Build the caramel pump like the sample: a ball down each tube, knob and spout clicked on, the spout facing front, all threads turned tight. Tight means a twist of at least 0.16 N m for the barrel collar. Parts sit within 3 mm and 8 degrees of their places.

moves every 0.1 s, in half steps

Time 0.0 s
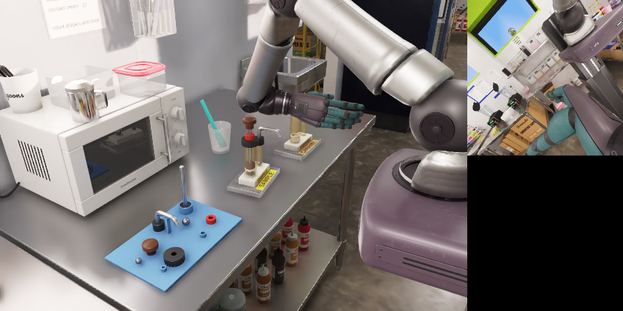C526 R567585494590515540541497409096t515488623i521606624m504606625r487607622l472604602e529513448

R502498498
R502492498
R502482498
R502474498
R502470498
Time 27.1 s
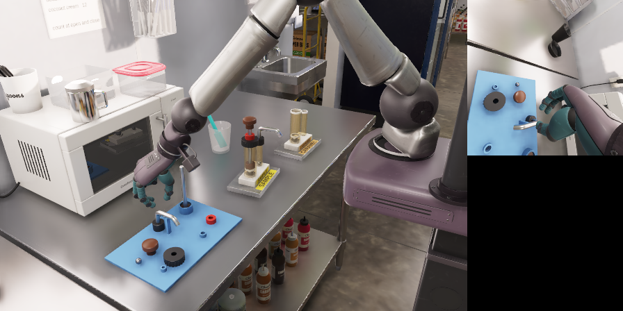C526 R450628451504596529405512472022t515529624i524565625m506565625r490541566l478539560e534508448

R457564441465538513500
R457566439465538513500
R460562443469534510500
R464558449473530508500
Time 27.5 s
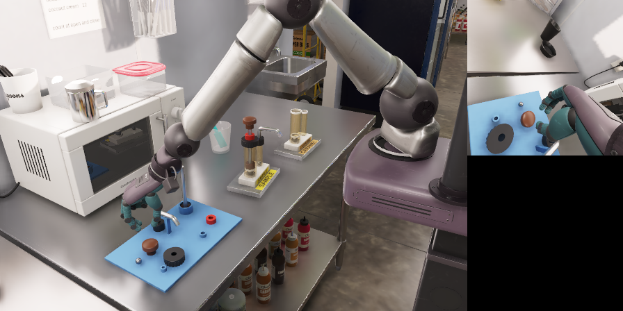C526 R443638441502599510401503491022t515529624i524565625m506565625r490541566l478539560e527516442

R471546456477524508500
R479536467482520505500
R486522479
R495510490494506502500
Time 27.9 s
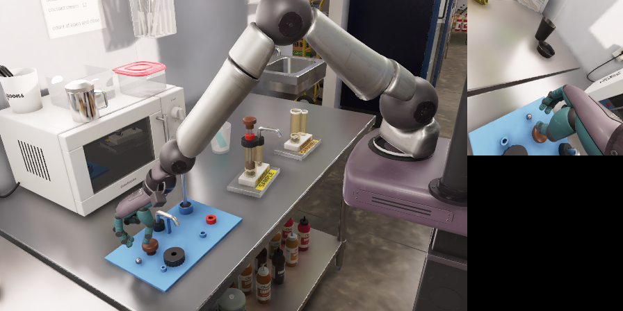C526 R440644435501600501400501500022t515529624i524565625m506565625r490541566l478539560e523523438

hold
R502500500
hold
hold
R504514494
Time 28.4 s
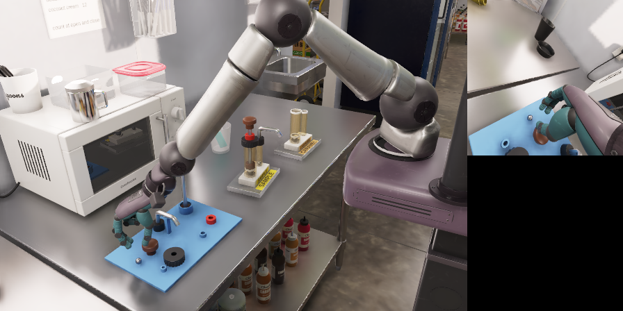C526 R439644435500600500400500501022t515529624i524565625m506565625r490541566l478539560e522524438

R503530488
R503544486
R503548486
R503544490
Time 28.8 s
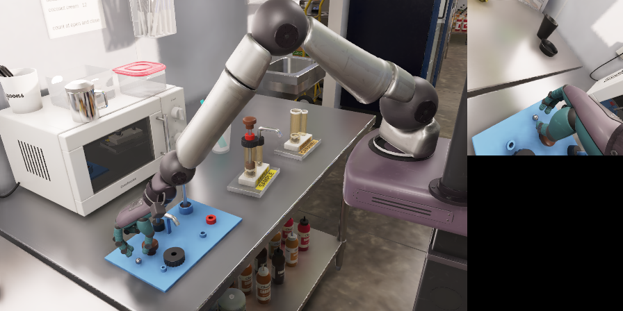C526 R439650433500600500400500501022t515529624i524565625m506565625r490541566l478539560e520528436

R504538494
R504526498
hold
hold
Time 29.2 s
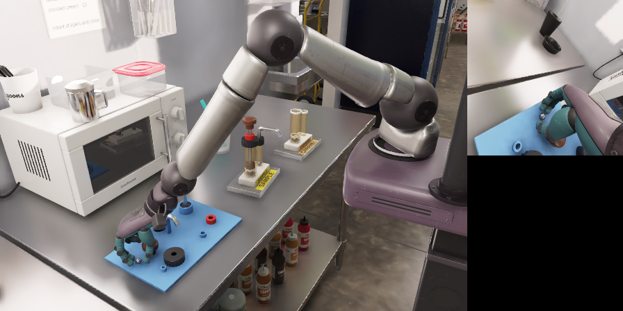C526 R440655432500600500400500501022t515529624i524565625m506565625r490541566l478539560e518531434

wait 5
R502498502
hold
Rt500499500
hold
hold
Rt500505500i500495500m500495500
Rt500505500
Ri500495500m500495500
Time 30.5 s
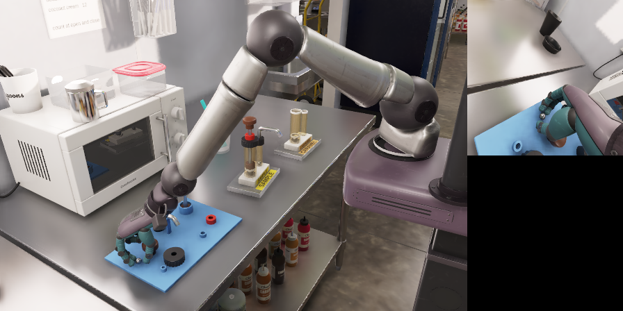C526 R440655432500600500400500501016t515531624i524562625m506562625r490541566l478539560e518531434

Rt500505500i500495500m500495500
Rt500504500i500495500m500495500
Rt500505500i500495500m500495500
Rt500502499i500499499m500499499
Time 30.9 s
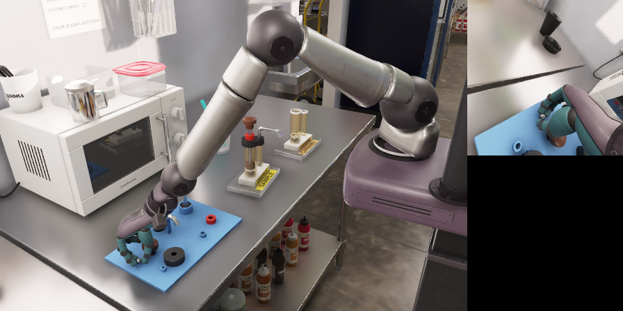C526 R440655432500600500400500501009t515533625i524557626m507557626r490541566l478539560e518531434

Rt500507498i499498499m500498498r500500498l501500498
R504492502r500500497
R504476502t500508498i499497499m500497499l501500497
R502458502r500500497
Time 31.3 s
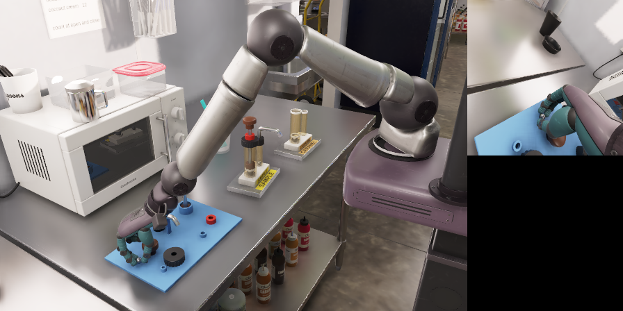C526 R440655432500600500400500501008t515534625i524557625m507558625r490540564l479539558e519531435

R502446502t501506498r500500497l500500498
R502450500
R502466500r500501498l500500498
hold
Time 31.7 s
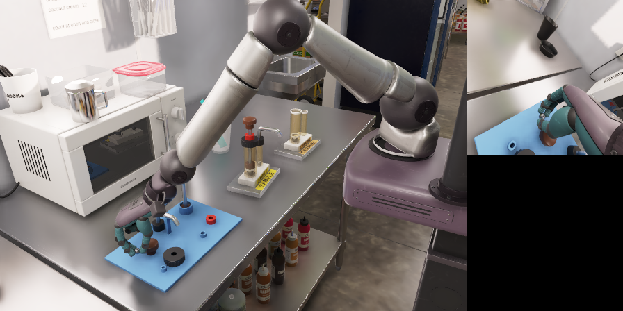C526 R440647432500600500400500501008t515534624i524557625m507557625r490541561l479540555e522526435

hold
Rr499501499l500501499
hold
hold
R511482515499504508500
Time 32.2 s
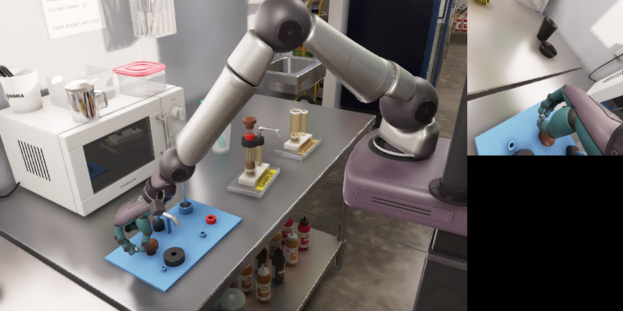C526 R440647432500600500400500501008t515534624i524557625m507557625r490542559l478541554e522525435

R522464530497508516500
R536440555496514526500
R550422572497518534500
R557410588497522540500
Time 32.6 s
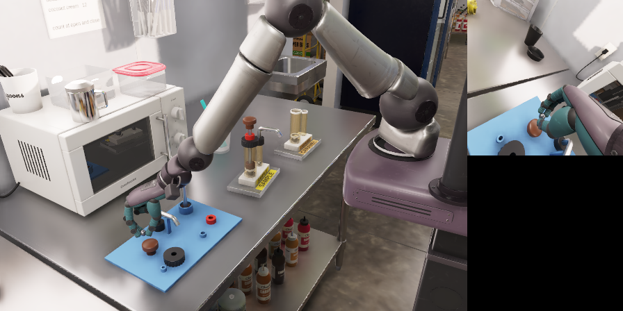C526 R443640438489599499401489507008t515534624i524557625m507557625r490542559l478541554e527519436

R564404597499524544500
R568404603499526544500
R570404605501528542500
R572406605503528540500
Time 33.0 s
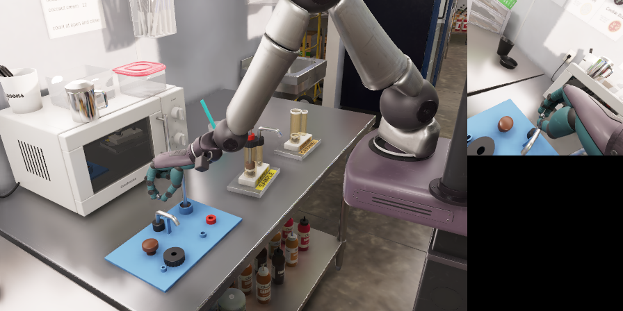C526 R453623456463593501409464522008t515534624i524557625m507557625r490542559l478541554e536509436

R572410607505530536500
R575414609504530532500e549460510
R575418609506532528500
R577422610506532524500
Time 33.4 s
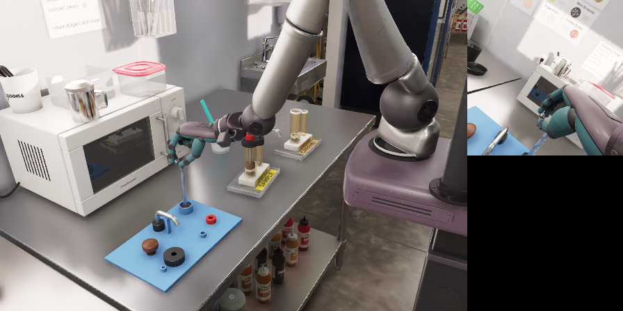C526 R462611471450586509420450533008t515534624i524557625m507557625r490542559l478541554e544502438

R579426610506532520500
R581432614505532516500
R583438616505532512500
R587446616503534508500
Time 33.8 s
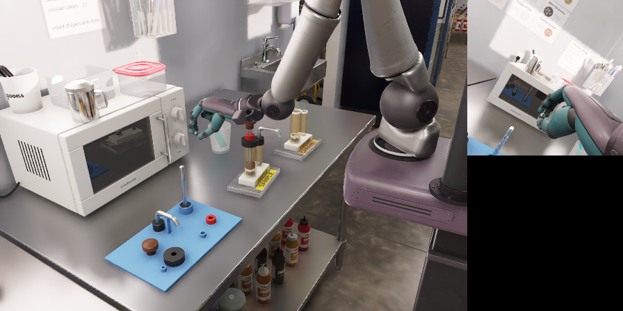C526 R475599491445580522433441545008t515534624i524557625m507557625r490542559l478541554e552496443

R589452616502534506500
R591462617502534504500
R593470619502534502500e532482526
R595480619500534502500
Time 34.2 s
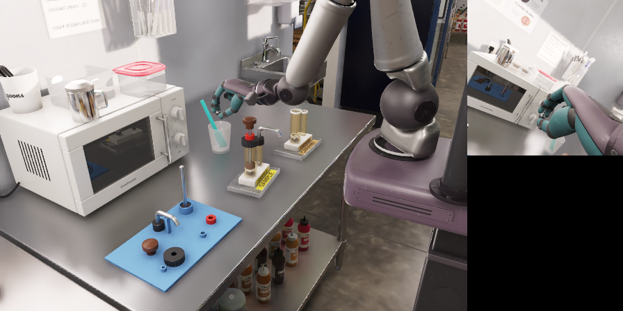C526 R489593510448579533443440556008t515534624i524557625m507557625r490542559l478541554e559492448

R597490619500534500500
R599498617498534498500
R601506617498534496500
R601510617496534494500
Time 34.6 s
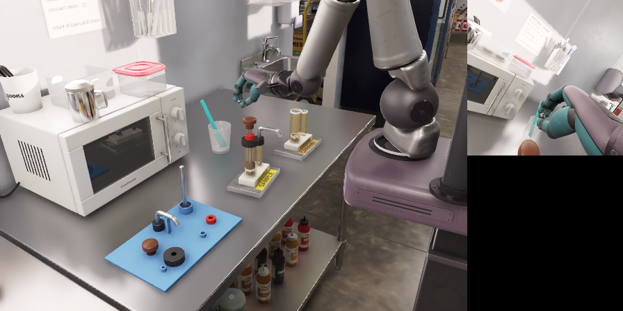C526 R502592526454580540453440565008t515534624i524557625m507557625r490542559l478541554e560491453

R599512617493534492500
R599516617489534491500
R599518617487532489500
R601522617483532487500e482512550
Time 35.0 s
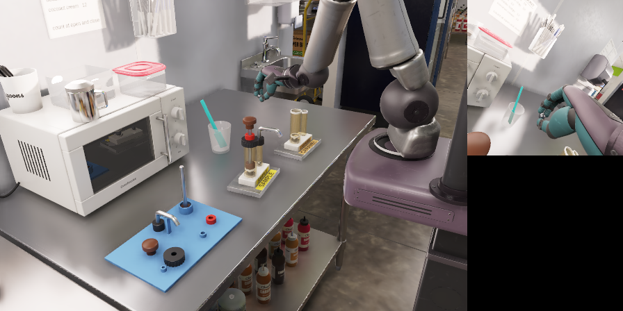C526 R519595547467584543464447577008t515534624i524557625m507557625r490542559l478541554e558492460

R599526617481532485500
R599532615477532484500
R599538615473530484500
R599546613469530484500
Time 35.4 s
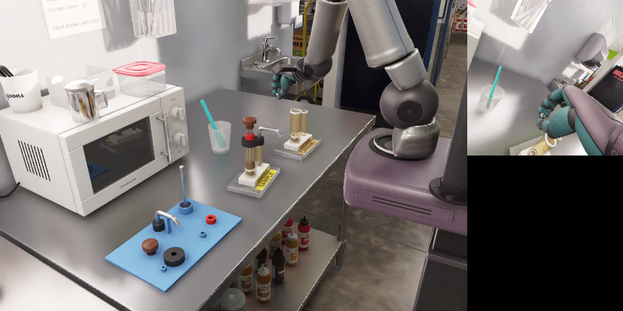C526 R532600563479590537472458586008t515534624i524557625m507557625r490542559l478541554e555494469

R597554611465528485500
R594562607461528483500
R592568603459526483500
R588570596459524485500
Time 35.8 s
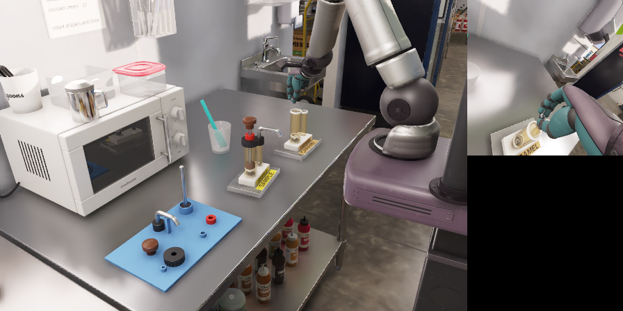C526 R548611581494598517484482597008t515534624i524557625m507557625r490542559l478541554e559497487

R581568586461522487500
R563560567469518490500
R546552547479512494500
R524534524
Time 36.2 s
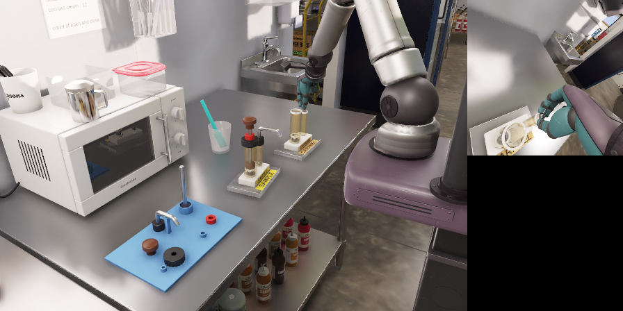C526 R558621591500600501492499600008t515534624i524557625m507557625r490542559l478541554e572502505

R511518509
hold
hold
Rt500506498m499496498
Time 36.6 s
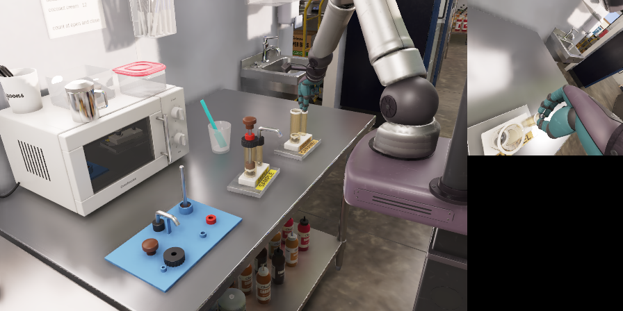C526 R559623592500600500493500600008t515534624i524557625m507557625r490542559l478541554e573504508

hold
hold
hold
R502498496
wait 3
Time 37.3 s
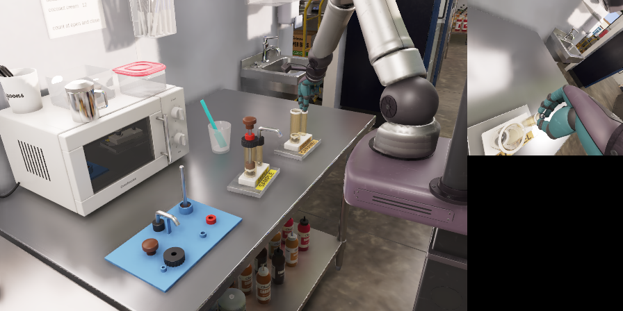C526 R559623592500600500493500600008t515534624i524557625m506557625r490542559l478541554e572504508

Rt500505499i500498499m500498499
R502496498t500502500i500499500m500499500
Rt500499500i500501500m500501500
R500492496t500497500i500503500m500503500
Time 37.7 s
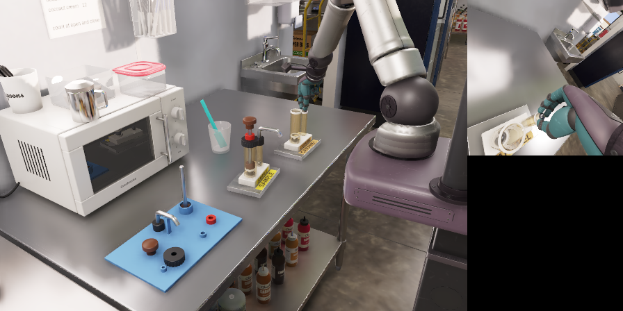C526 R559623592500600500493500600010t515533624i524558625m506558625r490542559l478541554e572504507

R495480490t500495500i500505500m500505500
R489466485504500502500t500490500i500512500m500512500r500499503l500500502
R478450472512498505500t500493500i500510500m500510500r500498503l500500503
R467442458523496506500t500496500i500506500r500498504
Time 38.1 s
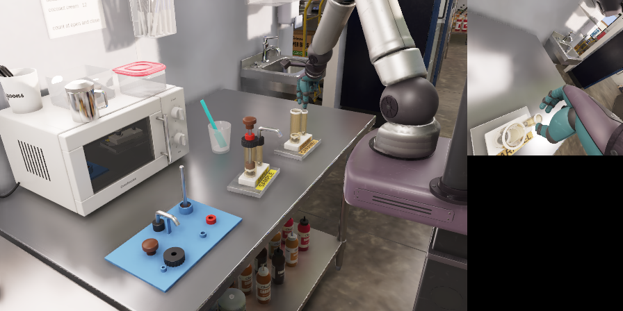C526 R557618589499600503493497600029t515524624i524569625m506569625r490540562l478540556e572501504

R451434442531492510500r500499503
R438428429539488513500l500500502e400478375
R429422415543484517500r500500502
R423420408545482517500
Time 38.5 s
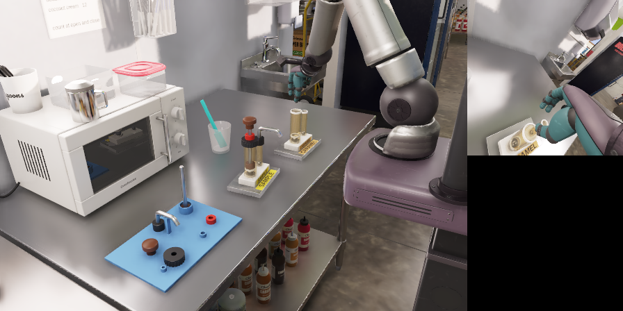C526 R547607579491597523487476596030t515524624i524569625m506570625r490540565l478540558e558497486

R416426400543478517500l501499501
R408436397539474517500
R402450395535470517500r500501501
R396460396531468516500l500499501
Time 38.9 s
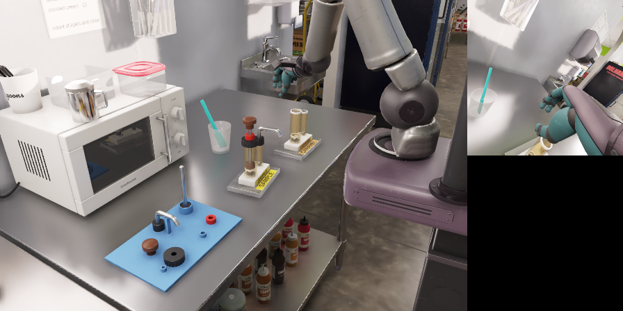C526 R532597564478589540478455587030t515524624i524569625m506570625r490540566l479539559e552495467

R394470396529466512500
R390478396525462510500e489502439
R390486396521460506500e488504447
R388492398516458505500e488506455
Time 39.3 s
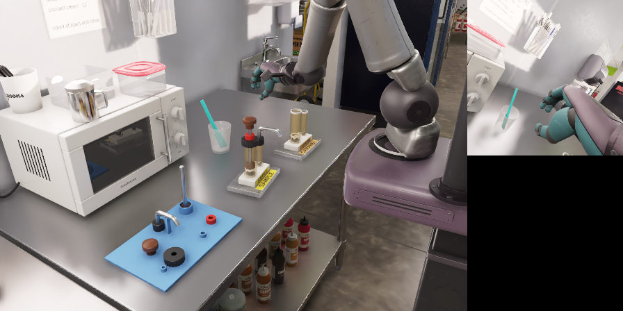C526 R516593550467582546466444576030t515524624i524569625m506570625r490540566l478539560e551495457

R386496400512458503500
R386498400510456499500
R384502403510454497500
R384504403510454495500
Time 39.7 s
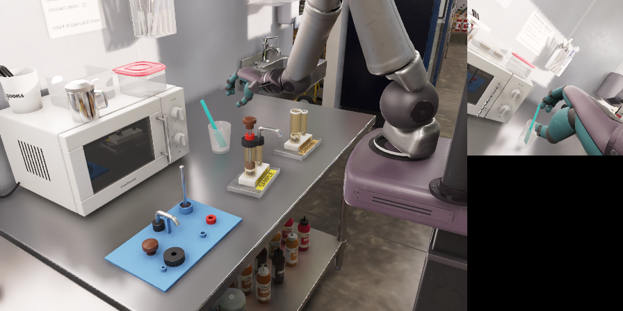C526 R495593532455579542448439560030t515524624i524569625m506570625r490540566l478539560e550496451

R384508403510452493500
R384510403507452491500e480512479
R386514402507450489500e479514484
R388518402505450488500e477516488
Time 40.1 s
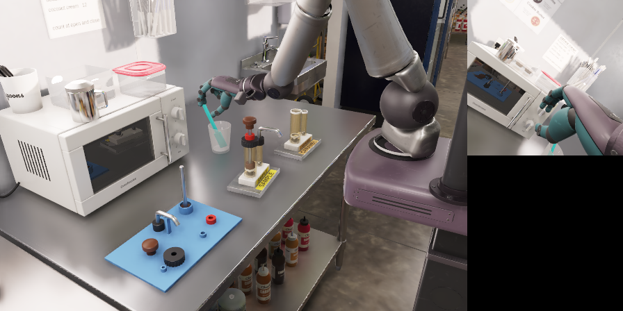C526 R477595517450580533432440541030t515524624i524569625m506570625r490540566l478539560e547498448

R392526402505450484500e475518494
R396530404505450482500e474518498
R404540405502452478500e472518504
R411546409502452476500e469520510
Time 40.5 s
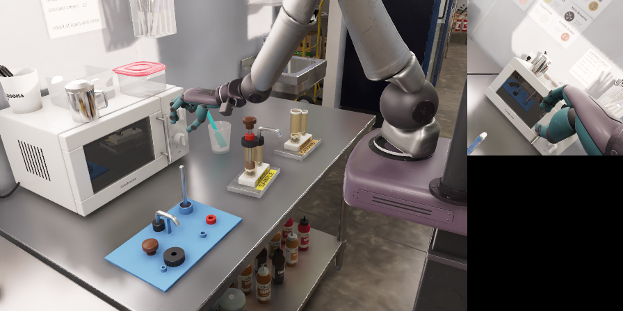C526 R460600501451584521418447520030t515524624i524569625m506570625r490540566l478539560e543501447

R421554412500454472500e467522517
R429558415500456470500
R440566418500458468500
R448572422497458466500
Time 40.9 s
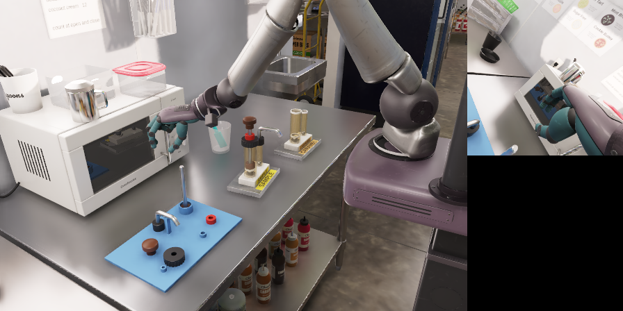C526 R449610487462592511408462499030t515524624i524569625m506570625r490540566l478539560e538504449

R458580427497460464500
R467584430497462464500e456538550
R477586438497462462500e453544546
R485588441497464462500
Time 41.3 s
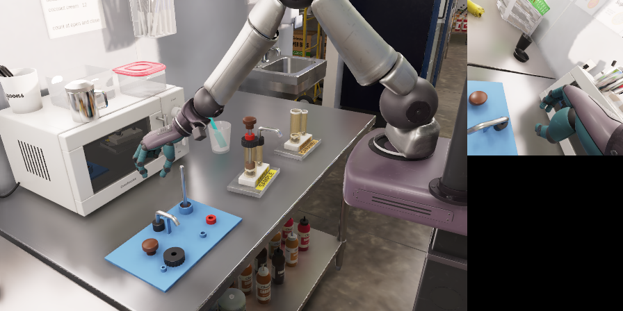C526 R444624475480598503404481479030t515524624i524569625m506570625r490540566l478539560e531510456

R492582452497468464500
R499574460498474468500
R504560472498480474500
R506546477498484480500
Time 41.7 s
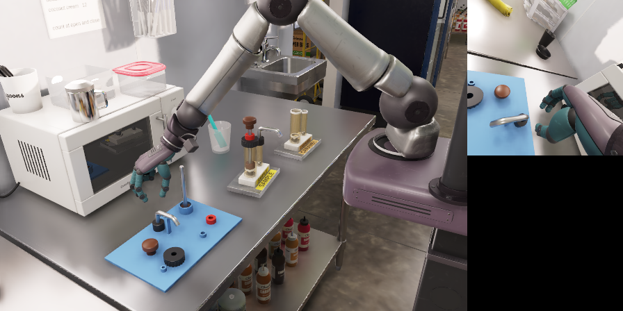C526 R444635469495600501406495467030t515524624i524569625m506570625r490540566l478539560e524517459

R505528488
hold
hold
R504500500
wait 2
